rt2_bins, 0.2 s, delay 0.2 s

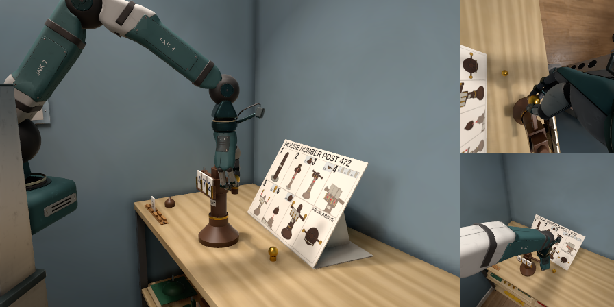R 268 -473 1034, 59 -12 -80, -78 16 -60, 18, tips 15 30 124, 24 61 125, 5 65 125. Base. Camera -612 -610 1278, 97 16 -19, 17 -99 0

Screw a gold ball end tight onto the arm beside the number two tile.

0 128 128 128 129 128 103 247 128 128 128 128 128 128 128 128 128 128 128 128
